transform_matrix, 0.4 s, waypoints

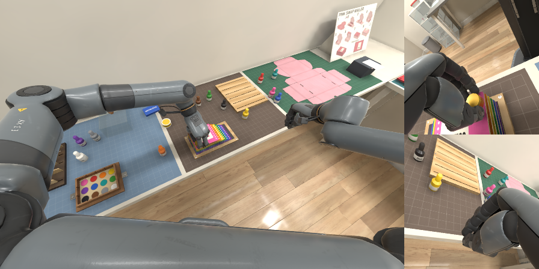R 521 -322 154, 1 1 -100, 100 8 1, 0, tips 16 41 123, 24 52 125, 6 50 124, -13 41 61. L 456 49 82, -2 -2 -100, 71 70 -3, 19, tips 18 -30 123, 25 -66 125, 6 -64 124, -14 -42 57. Base. Head 4 56. Camera 121 5 641, 56 4 -83, 7 -100 0
right matrix: -0.084 0.996 0.010 0.521 0.996 0.084 0.005 -0.322 0.004 0.011 -1.000 0.154; gripper: 0.000; thumb: 0.016 0.041 0.123; index: 0.024 0.052 0.125; middle: 0.006 0.050 0.124; ring: -0.013 0.041 0.061
left matrix: -0.700 0.714 -0.023 0.456 0.714 0.699 -0.023 0.049 -0.001 -0.032 -0.999 0.082; gripper: 0.019; thumb: 0.018 -0.030 0.123; index: 0.025 -0.066 0.125; middle: 0.006 -0.064 0.124; ring: -0.014 -0.042 0.057
base: 0.000 0.000 0.000
head: 0.068 0.977

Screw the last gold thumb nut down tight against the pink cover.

right matrix: -0.084 0.996 0.010 0.521 0.996 0.084 0.007 -0.322 0.006 0.010 -1.000 0.154; thumb: 0.017 0.045 0.122; index: 0.024 0.050 0.124; middle: 0.006 0.050 0.123; ring: -0.013 0.042 0.061
left matrix: -0.109 0.993 -0.036 0.456 0.994 0.109 -0.001 0.046 0.003 -0.035 -0.999 0.082; gripper: 0.004; thumb: 0.018 -0.038 0.121; index: 0.025 -0.061 0.124; middle: 0.006 -0.061 0.123; ring: -0.013 -0.042 0.057
base: 0.000 0.000 -0.001
